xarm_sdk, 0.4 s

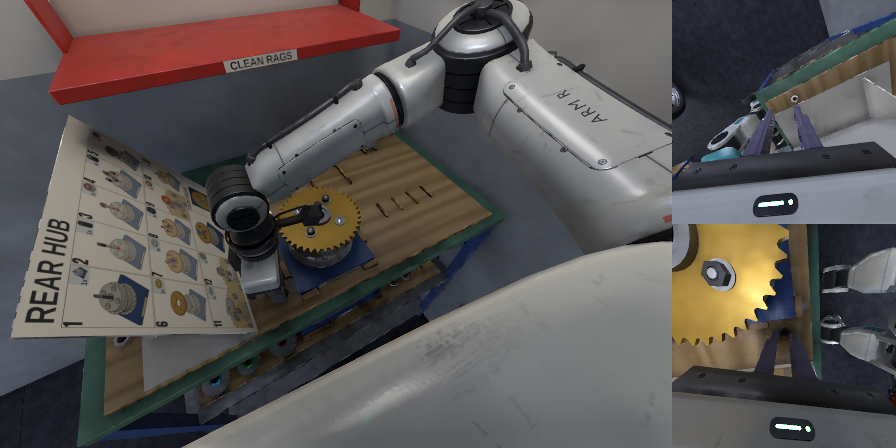R 368 -6 35, 0 0 -100, -98 20 0, 21. L 376 332 224, -3 -10 -99, 97 -25 0, 36. Base. Head -24 52. Camera 139 -30 501, 57 -25 -79, -40 -92 0
right.set_servo_cartesian([367.6, -6.4, 35.4, 179.8, -0.1, -101.6])
right.set_gripper_position(139)
left.set_servo_cartesian([376.1, 332.2, 224.0, -179.9, 6.0, 75.4])
left.set_gripper_position(239)
base.move(0.0, 0.0, 0.0)
head.move(-23.8, 51.8)

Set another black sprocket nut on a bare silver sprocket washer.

right.set_servo_cartesian([367.5, -6.2, 29.2, 179.8, -0.1, -101.6])
right.set_gripper_position(0)
base.move(-0.1, 0.0, 0.0)
head.move(-23.7, 51.8)
